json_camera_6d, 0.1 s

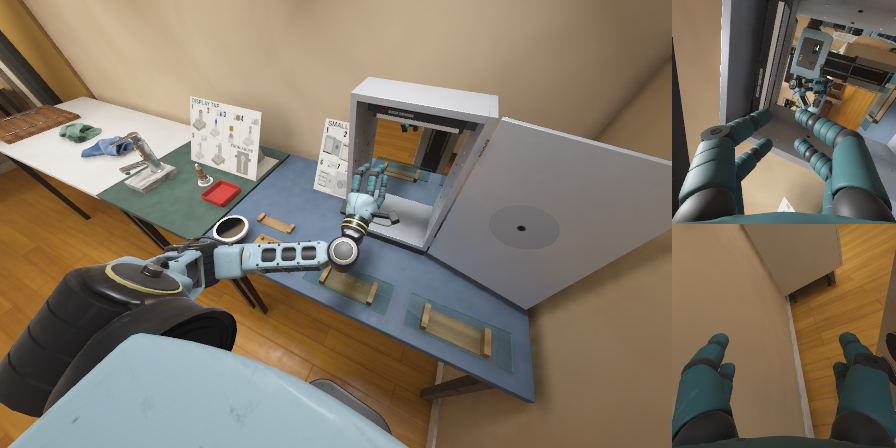R 144 796 454, -25 93 -27, -77 -3 63, 112, tips 19 -66 131, 19 66 131, -19 66 131, -19 -66 131. L 98 -123 555, 37 -86 35, 35 48 80, 23, tips 19 19 131, 19 -20 131, -19 -21 131, -19 20 131. Base. Camera 1479, 0 -65 -76
{"right": {"position": [0.144, 0.796, 0.454], "rotation": [-0.580, -0.368, -0.727, -0.774, -0.028, 0.633], "gripper": 0.112, "thumb": [0.019, -0.066, 0.131], "index": [0.019, 0.066, 0.131], "middle": [-0.019, 0.066, 0.131], "ring": [-0.019, -0.066, 0.131]}, "left": {"position": [0.098, -0.123, 0.555], "rotation": [0.860, 0.177, -0.479, 0.349, 0.481, 0.804], "gripper": 0.023, "thumb": [0.019, 0.019, 0.131], "index": [0.019, -0.020, 0.131], "middle": [-0.019, -0.021, 0.131], "ring": [-0.019, 0.020, 0.131]}, "base": [0.000, 0.000, 0.000]}

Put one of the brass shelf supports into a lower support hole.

{"right": {"position": [0.144, 0.796, 0.454], "rotation": [-0.581, -0.367, -0.727, -0.774, -0.028, 0.633], "gripper": 0.112, "thumb": [0.019, -0.066, 0.131], "index": [0.019, 0.066, 0.131], "middle": [-0.019, 0.066, 0.131], "ring": [-0.019, -0.066, 0.131]}, "left": {"position": [0.053, -0.077, 0.584], "rotation": [0.788, 0.019, -0.615, 0.514, 0.529, 0.675], "gripper": 0.001, "thumb": [0.019, 0.014, 0.129], "index": [0.019, -0.010, 0.127], "middle": [-0.019, -0.011, 0.128], "ring": [-0.019, 0.010, 0.127]}, "base": [0.000, 0.000, 0.000]}
